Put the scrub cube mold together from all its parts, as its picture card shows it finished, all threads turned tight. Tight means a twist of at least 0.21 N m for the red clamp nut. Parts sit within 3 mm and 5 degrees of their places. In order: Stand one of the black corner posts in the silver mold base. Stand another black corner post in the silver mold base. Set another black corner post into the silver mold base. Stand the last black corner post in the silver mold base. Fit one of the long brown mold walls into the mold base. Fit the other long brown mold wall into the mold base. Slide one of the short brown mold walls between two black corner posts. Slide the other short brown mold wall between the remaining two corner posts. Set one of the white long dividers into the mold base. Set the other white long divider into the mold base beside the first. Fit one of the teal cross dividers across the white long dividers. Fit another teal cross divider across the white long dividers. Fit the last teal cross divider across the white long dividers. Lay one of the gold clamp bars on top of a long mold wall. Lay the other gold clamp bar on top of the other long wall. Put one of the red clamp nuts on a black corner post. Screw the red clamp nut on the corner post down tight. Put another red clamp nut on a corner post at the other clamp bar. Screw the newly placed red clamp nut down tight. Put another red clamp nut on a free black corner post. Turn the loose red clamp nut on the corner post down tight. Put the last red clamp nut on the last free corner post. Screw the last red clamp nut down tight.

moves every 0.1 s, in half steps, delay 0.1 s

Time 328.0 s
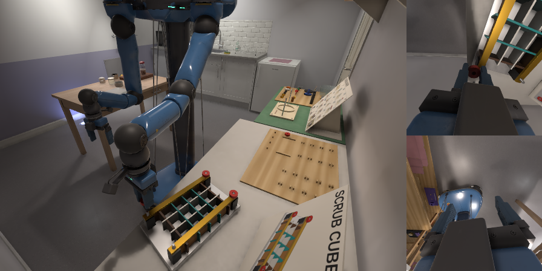C532 R372632446500600500403500525094e397599521 L456620346500600500578500437028e479559424

B536488531
B534488530
B533489529
B531489528
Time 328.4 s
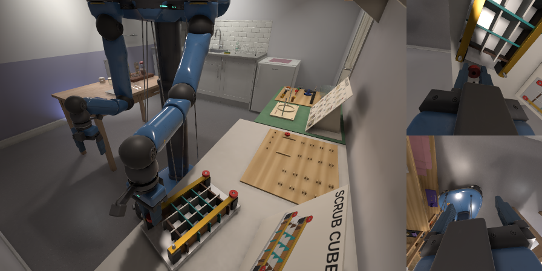C532 R371632425500600500401500515094e389599501 L464620333500600500583500445028e480559412

B530490526
B527491523
B524492521
B521492519
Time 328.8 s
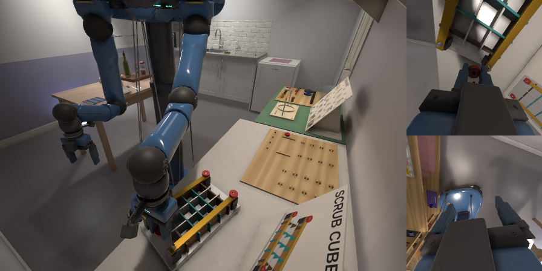C532 R372632407500600500400500508094e384599484 L472620323500600500587500452028e482559403

B518493516
B514495512
B511496509
B507497506
